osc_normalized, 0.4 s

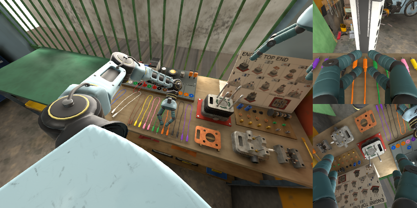R 547 -25 1228, 0 0 -100, 0 100 0, 112, tips 19 -66 131, 19 66 131, -19 66 131, -19 -66 131. L 324 192 875, -81 -38 -44, -43 90 0, 10, tips 19 13 131, 19 -13 131, -19 -13 131, -19 13 131. Base. Head 43 54. Camera 108 51 1401, 43 40 -81, 68 -74 0

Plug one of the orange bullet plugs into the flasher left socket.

[0.003, 0.000, -0.001, 0.000, 0.000, 0.000, -1.00, 0.000, 0.000, 0.000, 0.000, 0.000, 0.000, 0.000, 0.000, 0.000, 0.000, 0.000, 0.000, -0.018, -0.009, -0.088, -0.089, 0.186, 0.000, 0.83, 0.000, 0.000, 0.000, 0.000, 0.000, 0.000, 0.000, 0.000, 0.000, 0.000, 0.000, 0.000, 0.000, 0.000, 0.000, 0.000, 0.000]
